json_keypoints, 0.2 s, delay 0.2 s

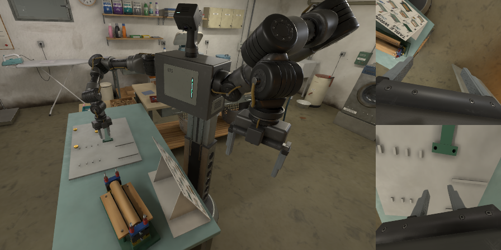R 334 -476 942, 0 1 -100, -99 11 1, 42. L 427 485 1356, 0 0 -100, 0 100 0, 110. Base. Camera 814 564 1668, -69 -51 -52, -61 79 5
{"right": {"points": [334.6, -477.1, 1061.6, 364.6, -479.8, 941.4, 303.3, -472.7, 941.8]}, "left": {"points": [426.9, 484.9, 1476.0, 426.9, 549.8, 1355.9, 426.9, 419.8, 1356.0]}, "base": [0.0, 0.0, 0.000]}

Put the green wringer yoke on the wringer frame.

{"right": {"points": [276.9, -578.3, 1033.0, 305.3, -588.8, 912.9, 247.6, -566.8, 913.2]}, "left": {"points": [427.1, 485.5, 1476.0, 427.1, 550.4, 1355.9, 427.1, 420.4, 1356.0]}}
